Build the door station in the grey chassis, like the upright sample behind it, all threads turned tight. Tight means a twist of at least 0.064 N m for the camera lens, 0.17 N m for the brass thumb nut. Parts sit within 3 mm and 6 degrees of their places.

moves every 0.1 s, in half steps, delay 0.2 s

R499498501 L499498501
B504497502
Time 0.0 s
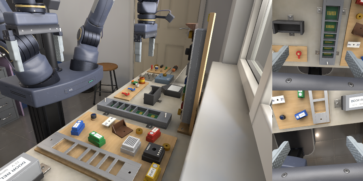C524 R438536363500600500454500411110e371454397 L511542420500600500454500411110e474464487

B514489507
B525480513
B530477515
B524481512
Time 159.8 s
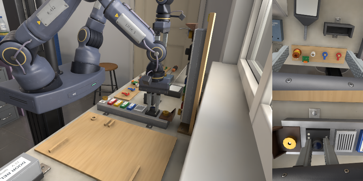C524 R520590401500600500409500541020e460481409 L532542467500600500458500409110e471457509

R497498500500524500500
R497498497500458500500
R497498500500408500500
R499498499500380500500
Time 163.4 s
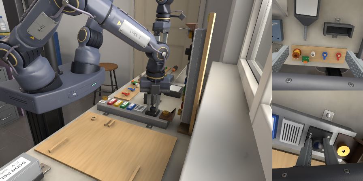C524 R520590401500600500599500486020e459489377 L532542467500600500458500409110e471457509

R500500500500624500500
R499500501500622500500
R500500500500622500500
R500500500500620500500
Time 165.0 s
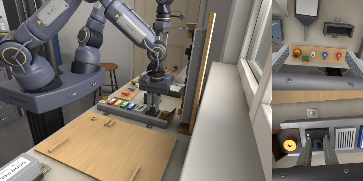C524 R520590401500600500413500550020e460481410 L532542467500600500458500409110e471457509

R496500499500458500500
R497500500500408500500
R500498500500384500500
R500498500500376500500e497498445
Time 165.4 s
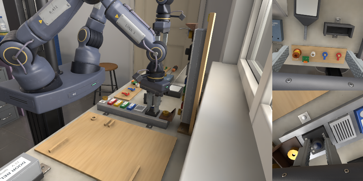C524 R520590401500600500425500566026e461481413 L532542467500600500458500409110e471457509

R497498500501378499500
R497498500501376499500
R497498500500380500500
R499498499500378500500
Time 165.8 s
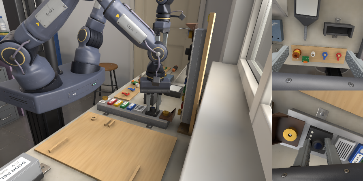C524 R520590401500600500401500487026e460481402 L532542467500600500458500409110e471457509

R499498499500378500500
R497498500500376500500
R499498501500380500500
R497500500501380499500
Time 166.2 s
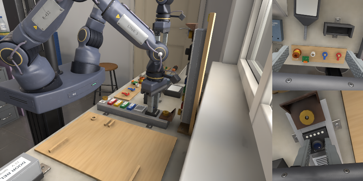C524 R520590400500600500447500415026e459482393 L532542467500600500458500409110e471457509

R497500500501376499500
R497498500500376500500
R499498501499378499500
R499500499500380500500
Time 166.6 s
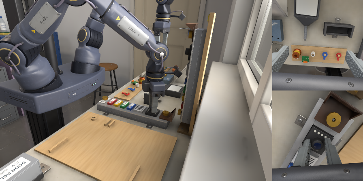C524 R520590401500600500530500405026e459484385 L532542467500600500458500409110e471457509

R497500500500378500500
R497498500500376500500
R499498501501378499500
R499498499500386500490
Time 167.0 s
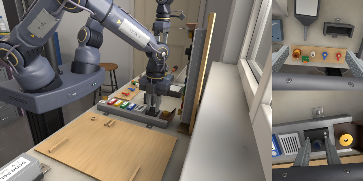C524 R520590401500600500593501463026e459488378 L532542467500600500458500409110e471457509

R499500499499424499500
R497498500500466500500
hold
R499498501
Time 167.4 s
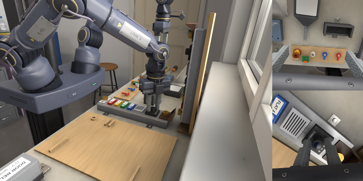C524 R520590400500600500593500536026e458492373 L532542467500600500458500409110e471457509

hold
hold
R499498501501500499495
hold
hold
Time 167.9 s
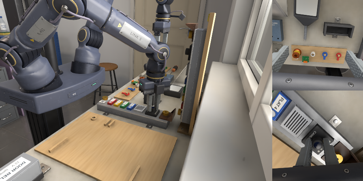C524 R520590401499600500592501539020e459492373 L532542467500600500458500409110e471457509

R497500500500548500500
R497500500500598500500
R497500500500620500500
R499500499500620500500
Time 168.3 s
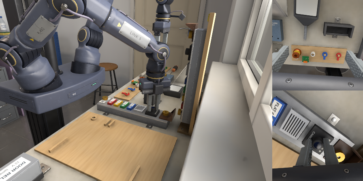C524 R520590401500600501598500518020e458491373 L532542467500600500458500409110e471457509

R499500499500622500500e502486528
R500500500500622500500
R499500501500622500500
R500500500500622500500
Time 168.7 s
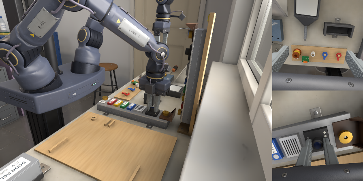C524 R520590401500600501577500436020e459487379 L532542467500600500458500409110e471457509

R499500499500622500500
R499500499500620500500
R499500499499622501500
R499500499500620500500
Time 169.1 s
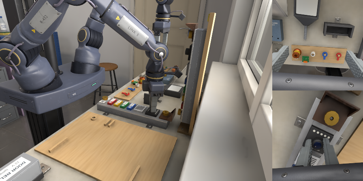C524 R520590401501600500499500400020e459483387 L532542467500600500458500409110e471457509

R499500499500622500500
R499500499500622500500
R499500499500622500500
R499500499500622500500
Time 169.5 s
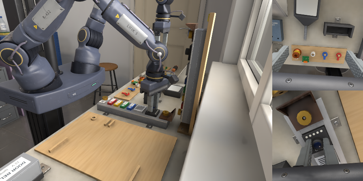C524 R520590401500600500423500436020e459481396 L532542467500600500458500409110e471457509

R499500499500620500500
R499500499500624500500
R496500499500622500500
R496500499500616500510
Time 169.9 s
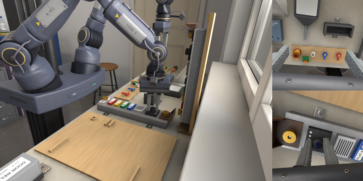C524 R520590401500600500402500518020e460481405 L532542467500600500458500409110e471457509

R496500499499574501506
R496500499499524501500
R499500499500458500500
R499500499500408500500e499496456
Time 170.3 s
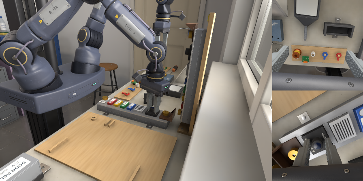C524 R520590401500600500434500575030e461482414 L532542467500600500458500409110e471457509

R499498499500382500500
R499498501500378500500
R499498501500376500500
R497498500501378499500
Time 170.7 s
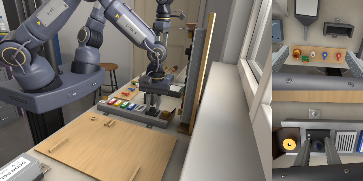C524 R520590400500600499402500520026e460481407 L532542467500600500458500409110e471457509

R497498500501380499500
R497498500500378500500
R499498499500380500500
R499498499500380500500
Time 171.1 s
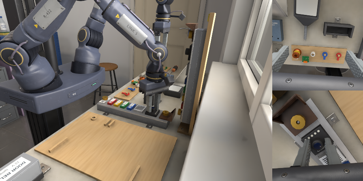C524 R520590401500600500422500437026e460481398 L532542467500600500458500409110e471457509

R497498500500378500500
R499498501500378500500
R497500500500378500500
R499500499501378499500
